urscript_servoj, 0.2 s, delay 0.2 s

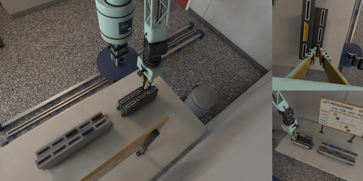R joints 19 41 120 0 19 -108, 650 -211 105, 0 0 -100, -100 0 0, 13. Torso joints 165. Base. Camera 972 -589 971, -33 31 -89, 59 80 6
servoj([0.3283, 0.7159, 2.0944, -0.0021, 0.3350, -1.8935])
rq_move(236)
set_torso([0.165])
set_base([0.000, 0.000, 0.0000])

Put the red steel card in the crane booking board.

servoj([0.3282, 0.7211, 2.0961, -0.0022, 0.3265, -1.8932])
rq_move(255)
